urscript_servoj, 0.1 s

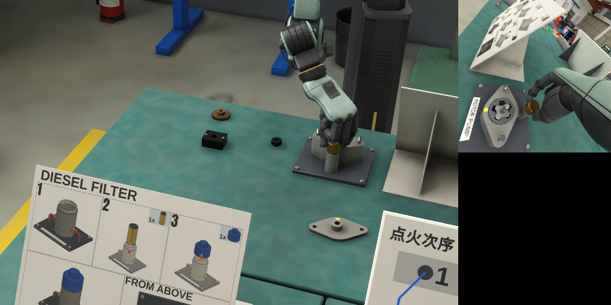R joints -81 3 117 28 -94 -42, 42 447 95, 0 0 -100, -66 75 0, 3, tips 3 40 149, 37 70 150, 8 54 84, -13 51 75. Torso joints 727. Base. Camera 312 1957 1099, -1 -82 -57, -100 0 2
servoj([-1.4142, 0.0486, 2.0470, 0.4843, -1.6370, -0.7354])
rq_move(248)
set_thumb([0.003, 0.040, 0.149])
set_index([0.037, 0.070, 0.150])
set_middle([0.008, 0.054, 0.084])
set_ring([-0.013, 0.051, 0.075])
set_torso([0.727])
set_base([0.000, 0.000, 0.0000])

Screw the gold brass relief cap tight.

servoj([-1.4148, 0.0487, 2.0462, 0.4839, -1.6363, -0.7351])
rq_move(255)
set_thumb([0.016, 0.048, 0.147])
set_index([0.030, 0.062, 0.146])
set_middle([0.008, 0.054, 0.083])
set_base([0.000, 0.000, -0.0003])
